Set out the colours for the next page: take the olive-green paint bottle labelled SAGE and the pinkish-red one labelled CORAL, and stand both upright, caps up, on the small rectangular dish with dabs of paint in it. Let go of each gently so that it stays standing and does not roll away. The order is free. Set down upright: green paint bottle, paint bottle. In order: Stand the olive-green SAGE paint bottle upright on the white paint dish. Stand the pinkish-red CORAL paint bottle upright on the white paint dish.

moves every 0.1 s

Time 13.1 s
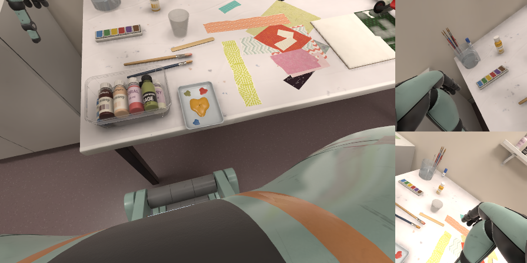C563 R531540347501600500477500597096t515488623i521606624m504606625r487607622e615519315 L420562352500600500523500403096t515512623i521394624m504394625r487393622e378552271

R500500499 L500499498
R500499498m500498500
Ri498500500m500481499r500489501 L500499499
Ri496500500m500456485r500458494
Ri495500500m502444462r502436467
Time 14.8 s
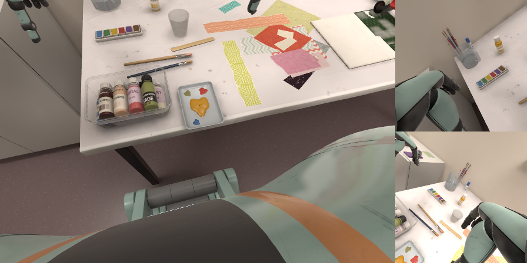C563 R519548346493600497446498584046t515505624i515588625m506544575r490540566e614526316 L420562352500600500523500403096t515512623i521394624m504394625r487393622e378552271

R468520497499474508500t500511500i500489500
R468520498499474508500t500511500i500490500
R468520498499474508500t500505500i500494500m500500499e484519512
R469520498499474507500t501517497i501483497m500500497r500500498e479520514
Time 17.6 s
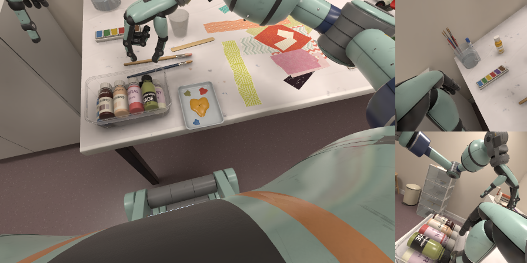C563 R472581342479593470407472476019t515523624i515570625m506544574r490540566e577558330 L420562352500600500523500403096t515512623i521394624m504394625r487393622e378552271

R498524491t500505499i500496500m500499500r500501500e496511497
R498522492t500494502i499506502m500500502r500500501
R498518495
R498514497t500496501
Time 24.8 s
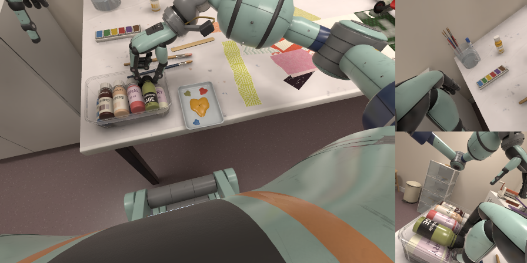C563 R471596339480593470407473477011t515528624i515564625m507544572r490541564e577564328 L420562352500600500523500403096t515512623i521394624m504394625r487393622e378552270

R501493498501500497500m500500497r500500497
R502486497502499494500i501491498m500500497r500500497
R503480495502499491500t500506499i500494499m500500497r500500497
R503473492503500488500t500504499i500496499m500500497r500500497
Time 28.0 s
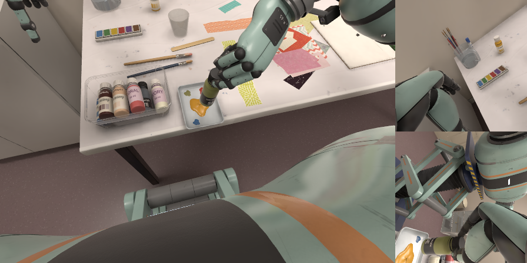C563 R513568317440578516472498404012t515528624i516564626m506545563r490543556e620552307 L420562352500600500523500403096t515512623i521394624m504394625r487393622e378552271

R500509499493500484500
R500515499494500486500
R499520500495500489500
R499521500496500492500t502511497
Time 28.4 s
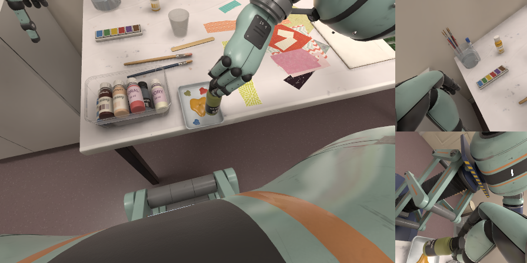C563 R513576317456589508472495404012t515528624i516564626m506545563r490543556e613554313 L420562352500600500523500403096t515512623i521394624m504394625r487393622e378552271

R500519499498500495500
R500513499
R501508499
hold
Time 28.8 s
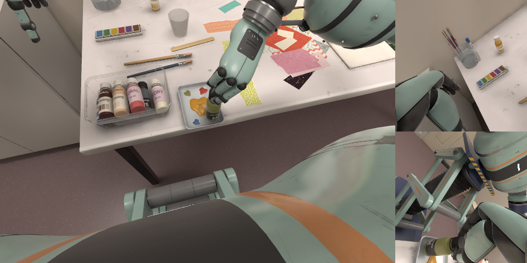C563 R514581317458591507472494404011t516528624i516564626m506545563r490543556e612556314 L420562352500600500523500403096t515512623i521394624m504394625r487393622e378552271

hold
hold
hold
hold
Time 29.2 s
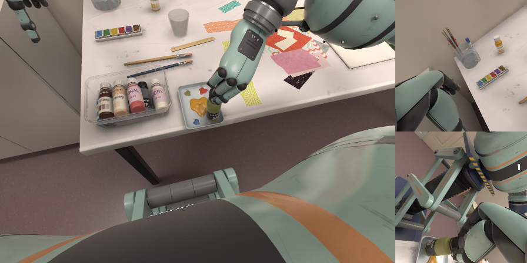C563 R514581317458591507472494404011t516528624i516564626m506545563r490543556e612556313 L420562352500600500523500403096t515512623i521394624m504394625r487393622e378552271

hold
hold
R500500498
R500502498501500501500
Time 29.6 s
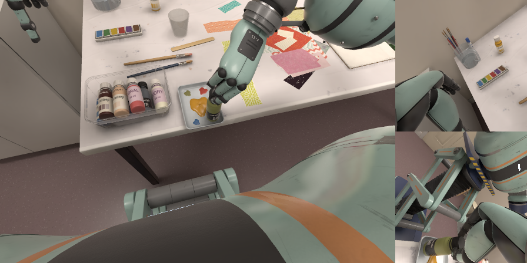C563 R514581317458591507472494404011t516528624i516564626m506545563r490543556e612556313 L420562352500600500523500403096t515512623i521394624m504394625r487393622e378552271

R500503498502500502500
R500503499
R500504499501500501500
R500504499500500501500e499501501
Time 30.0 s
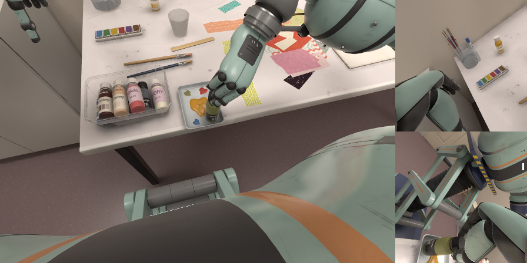C563 R513583317456589509472496404011t516528624i516564626m506545563r490543556e613557312 L420562352500600500523500403096t515512623i521394624m504394625r487393622e378552271

R501503499
R501498499e494505503
hold
hold
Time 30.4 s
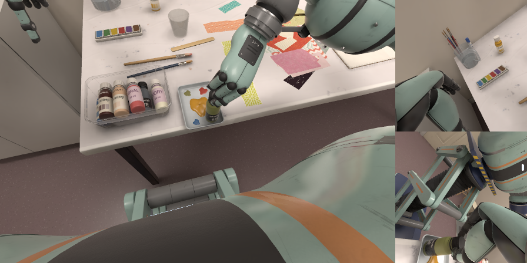C563 R514583317456589509472495404011t516528624i516564626m506545563r490543556e613557312 L420562352500600500523500403096t515512623i521394624m504394625r487393622e378552271

hold
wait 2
R500500499t500505499i500495499
Rt500501500i500499500
Rt500499500i500501500
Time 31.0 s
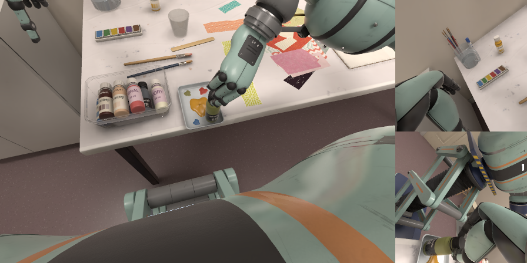C563 R513583317456589509472495404012t515528624i515565626m506545563r490543556e613557312 L420562352500600500523500403096t515512623i521394624m504394625r487393622e378552271

hold
Rt500499500i500501500
Rt500499500
Rt500495500i500505500m500500501
Rt500492500i500509499m500501503r500498504
Ri500507499m500500506r500497506
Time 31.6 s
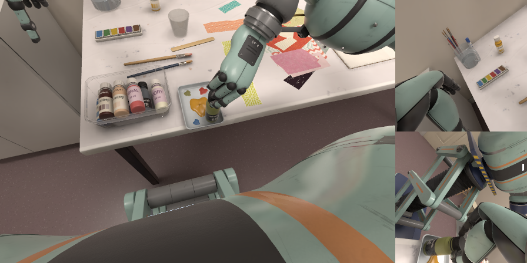C563 R513583317456589509472495404020t515522624i515570626m506545564r490543557e613557312 L420562352500600500523500403096t515512623i521394624m504394625r487393622e378552271

Rt500497500m500500506r500497507
Ri500501500m500500506r500499505
Rm500499505r500500504
R500496498m500499504
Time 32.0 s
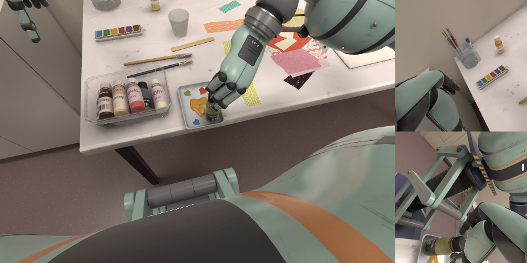C563 R513583317456589509472495404025t515519624i515574625m506545572r490540564e613557312 L420562352500600500523500403096t515512623i521394624m504394625r487393622e378552271

R501492498499501499500
R501485499498504499500
R499479501496506498500
R492478504493509496500
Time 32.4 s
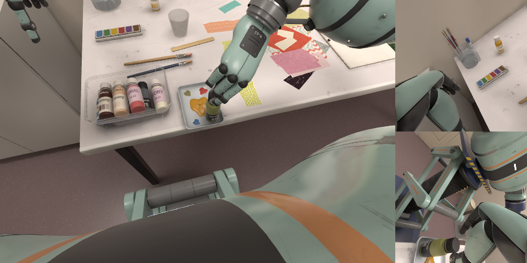C563 R513578317458590508467493406025t515519624i515574625m506544574r490540566e613555313 L420562352500600500523500403096t515512623i521394624m504394625r487393622e378552271

R481482510490513495500
R470489516487516494500
R462495520485518493500
R459499522485519493500
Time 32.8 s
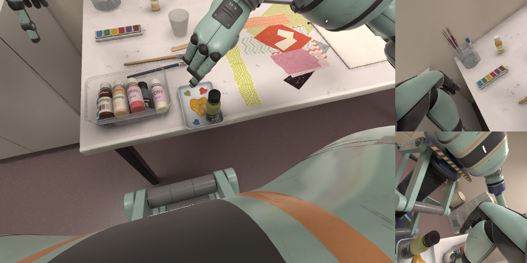C563 R503573323467594499447481418025t515519624i515574625m506544574r490540566e602555321 L420562352500600500523500403096t515512623i521394624m504394625r487393622e378552271

R458501522486519493500e461501520
R459504522486519493500
R460507522486519493500
R461510522487518494500
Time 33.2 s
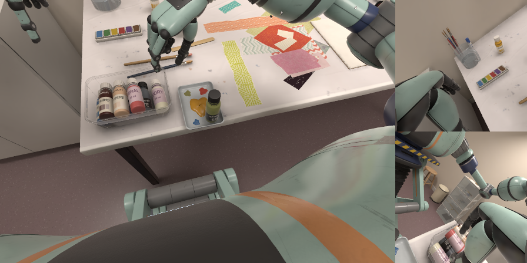C563 R486575332476596487425473440025t515519624i515574625m506544574r490540566e587555328 L420562352500600500523500403096t515512623i521394624m504394625r487393622e378552271

R461512522488518494500
R463513520488517494500
R465513519488516494500
R471511516490514496500
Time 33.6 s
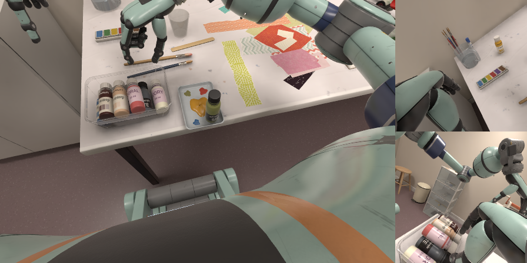C563 R470580341480595474410472466025t515519624i515574625m506544574r490540566e574557331 L420562352500600500523500403096t515512623i521394624m504394625r487393622e378552271

R480508511494510497500
R489504506497506498500
hold
hold
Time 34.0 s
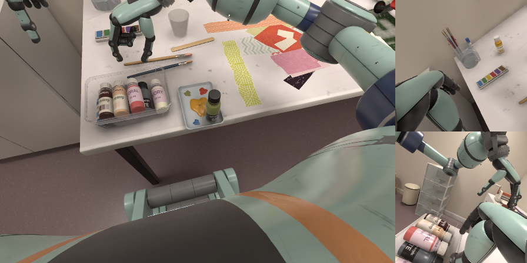C563 R464583344481593470407473476025t515519624i515574625m506544574r490540566e568557332 L420562352500600500523500403096t515512623i521394624m504394625r487393622e378552270

hold
R500503496t500503500i500497500
R499506492500498501500t500504500i500496500e494503500
R497511487500497501500t500501500i500499500
